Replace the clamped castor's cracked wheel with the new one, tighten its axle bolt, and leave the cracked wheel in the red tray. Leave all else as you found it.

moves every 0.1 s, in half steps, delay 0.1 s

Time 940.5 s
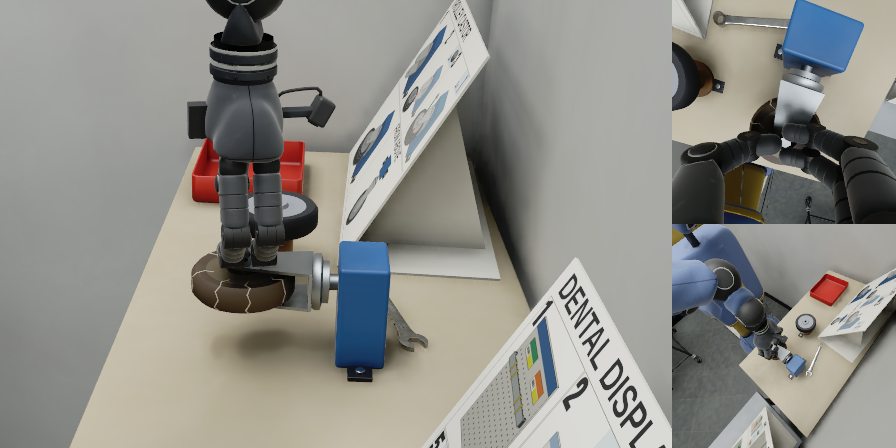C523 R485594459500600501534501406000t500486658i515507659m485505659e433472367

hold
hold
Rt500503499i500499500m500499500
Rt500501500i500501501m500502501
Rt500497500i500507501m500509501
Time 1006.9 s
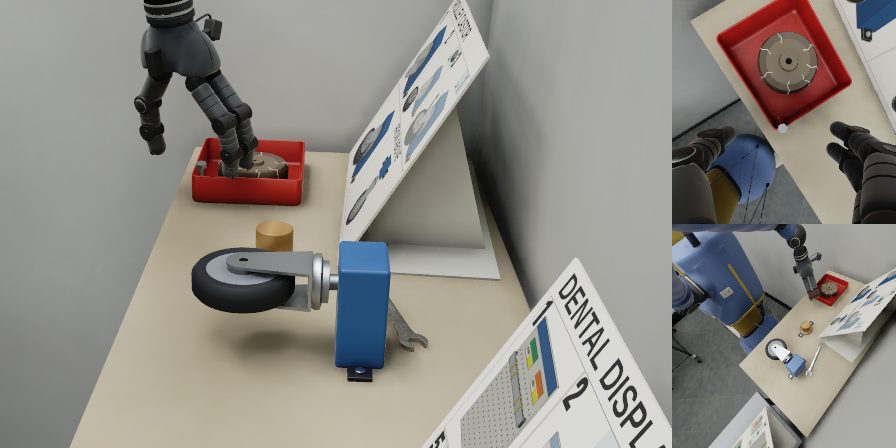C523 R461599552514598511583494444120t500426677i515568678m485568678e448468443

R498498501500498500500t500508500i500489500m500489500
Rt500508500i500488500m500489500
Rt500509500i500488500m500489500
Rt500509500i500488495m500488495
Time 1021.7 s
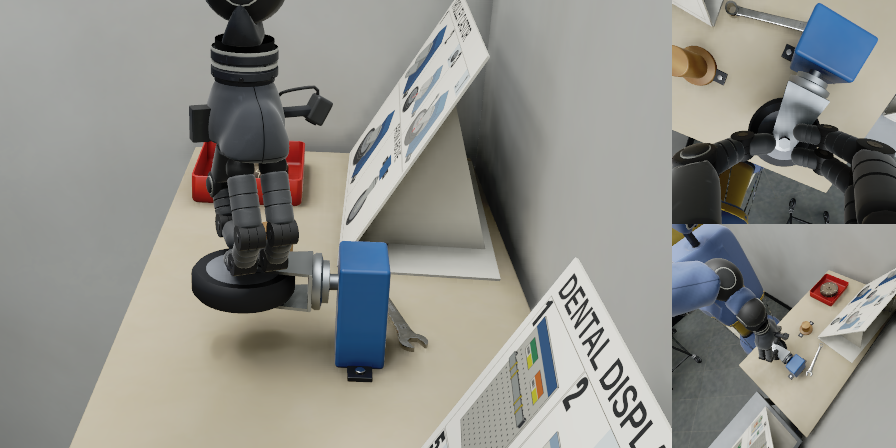C523 R485594459500600500539500408017t500480659i515519660m485519660e437477365

Rt500504500i500495500m500495500
Rt500498500i500495500m500495500
Ri500495500m500495500
Ri500495500m500495500
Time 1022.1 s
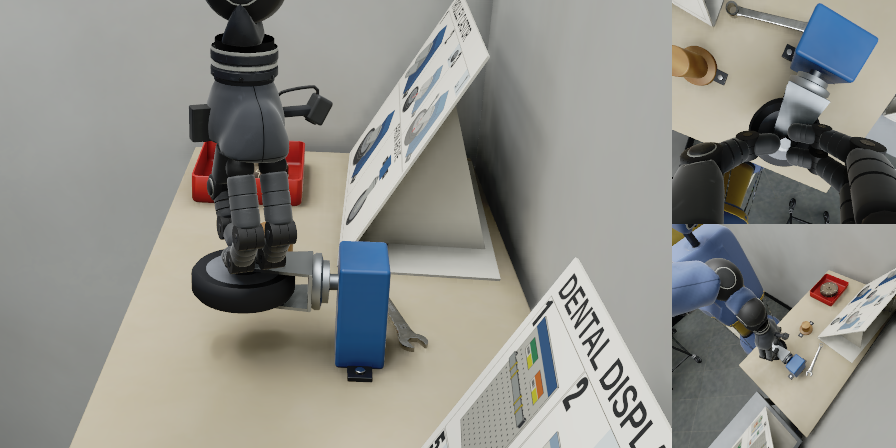C523 R485594459500600500539499408006t500484659i515513660m485513660e437477365

Rt500501500i500499500m500498500
Rt500504499i500499499m500499499
Rt500504500i500498500m500498500
Rt500501500i500499500m500500501
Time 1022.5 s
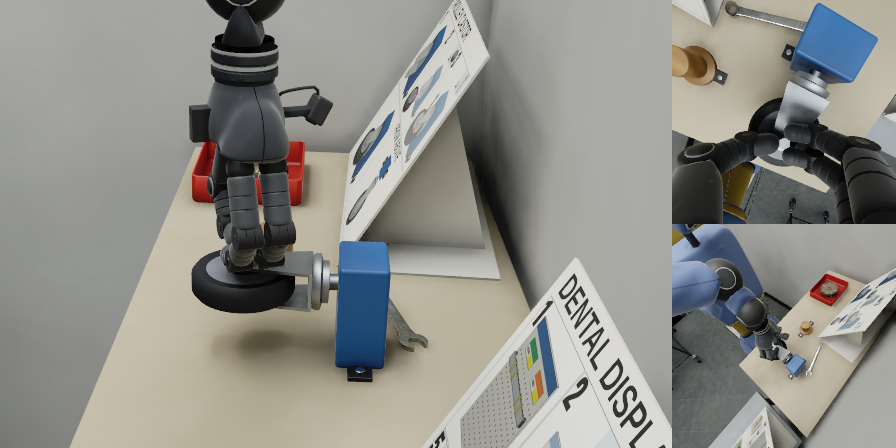C523 R485594459500600500539500408003t500484659i515509660m485509659e437477365

Rt500502499i500499500m500499500
R498498501500502500500t500503498i500498499m500498499
R498498501500510500500
R498496501500520500500t500504498i500497499m500497499
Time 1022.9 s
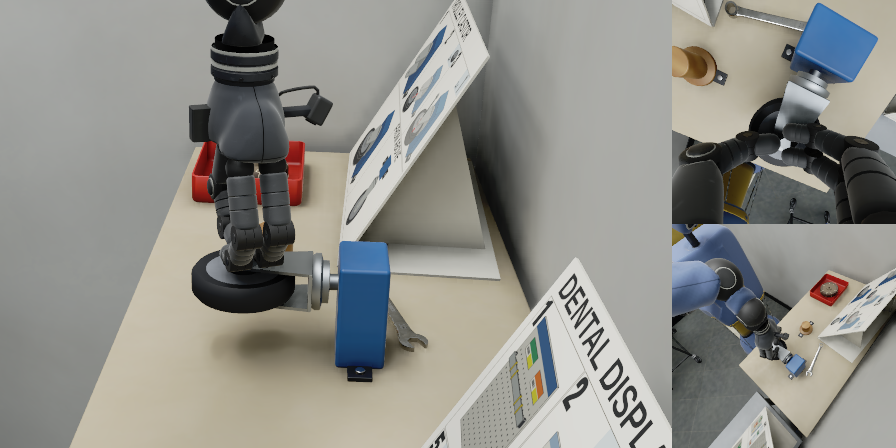C523 R485594459500600500538500407001t500484658i515507660m485508660e437477365

R498496501500534500500t500504498
R498498501500548500500e504510492
R498498501500570500500t500504498m500498499
R498496501500590500500e507514490
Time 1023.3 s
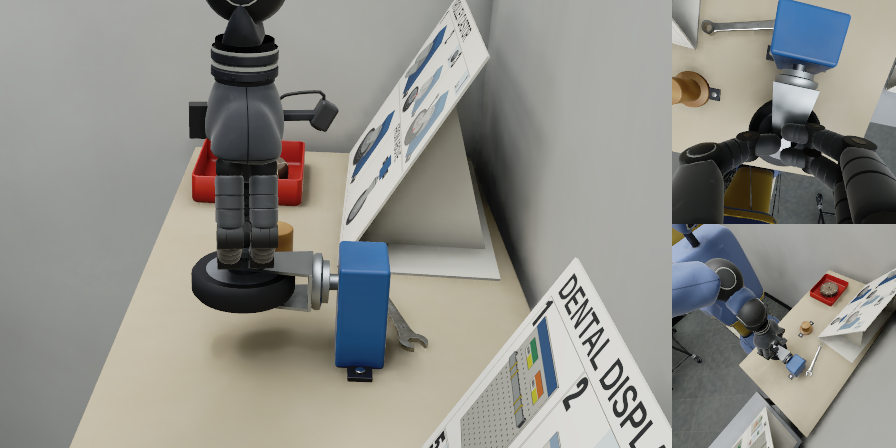C523 R485594459500600500508500400000t500485658i515506659m485506659e438478364

R498498501500596500500
R498498501500598500500e509516488
R498498501500600500500
R497498502500598500500e509516488
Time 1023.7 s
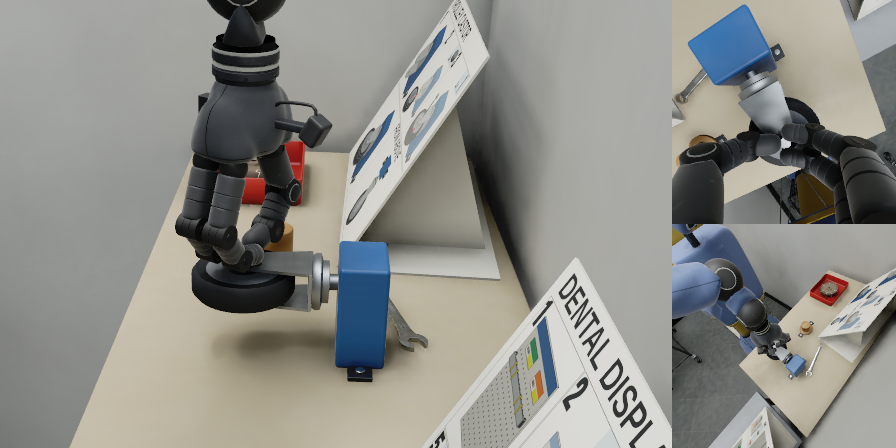C523 R485594459500600500440500420000t500485658i515506659m485506659e439481363

R497498502500596500500
R496496501500596500500e507516490
R496498501500598500500
R497498502500598500500e508514491
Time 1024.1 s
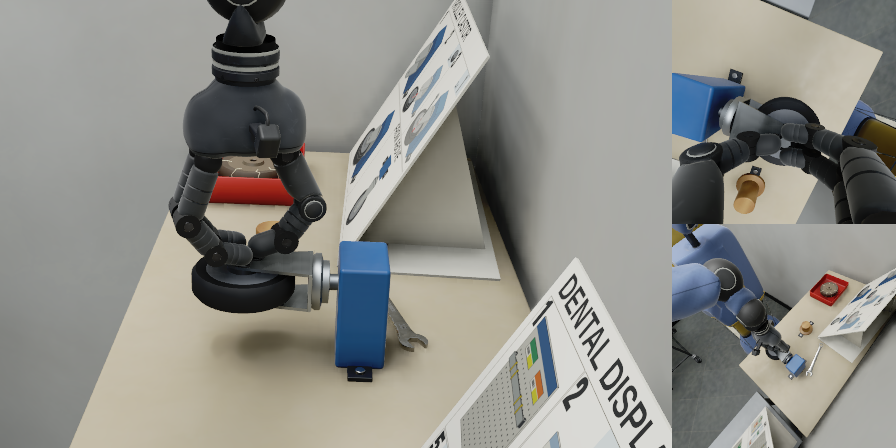C523 R485594459500600500402500480000t500485658i515506659m485506659e441484361

R497498502500598500500
R497496502500596500500e510514493
R497498502500596500500
R495498504500598500500e508514494
